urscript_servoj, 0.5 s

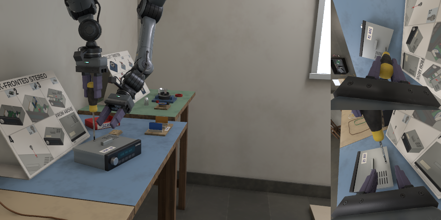R joints 36 35 -116 81 24 -2 -132, 329 -52 920, 38 71 -59, 88 -47 0, 50. L joints 71 7 -113 89 -65 -18 58, 362 7 1036, 0 1 -100, 92 -40 -1, 29. Torso joints 727. Base. Camera 88 1158 1262, 2 -97 -23, -100 -3 1
servoj([0.6237, 0.6089, -2.0273, 1.4167, 0.4156, -0.0283, -2.2985]) # right
rq_move(121) # right
servoj([1.2332, 0.1292, -1.9710, 1.5481, -1.1297, -0.3217, 1.0073]) # left
rq_move(175) # left
set_torso([0.727])
set_base([0.000, 0.000, 0.0000])

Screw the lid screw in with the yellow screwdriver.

servoj([0.6237, 0.6095, -2.0276, 1.4182, 0.4155, -0.0289, -2.2988]) # right
servoj([1.2555, 0.1169, -2.0110, 1.5556, -1.0992, -0.3061, 0.7063]) # left
rq_move(254) # left
set_base([0.000, 0.000, 0.0004])
